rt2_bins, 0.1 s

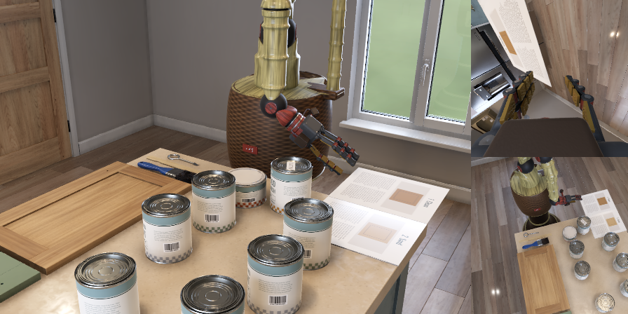R 234 359 32, -25 76 -60, -23 -65 -72, 66. Camera 1634 919 677, -76 -52 -39, -56 83 0

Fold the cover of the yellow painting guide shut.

0 129 137 126 128 128 128 127
